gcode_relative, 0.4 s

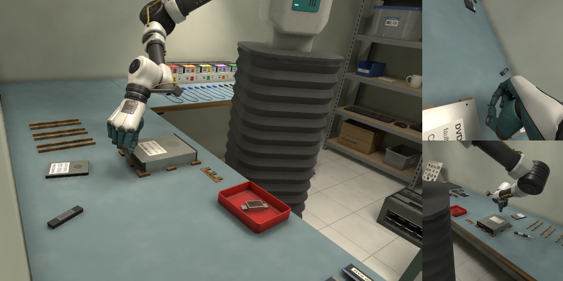R 319 -507 860, 0 -8 -100, 96 -26 2, 0, tips 18 37 106, 20 52 108, 7 44 67, -10 41 61, -21 38 55. Base. Camera 1053 -400 1226, -91 13 -40, 10 99 9

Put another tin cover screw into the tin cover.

G91 G1 X-7.8 Y15.8 Z2.3 A-11.2 B2.9 C-23.6 S0.0
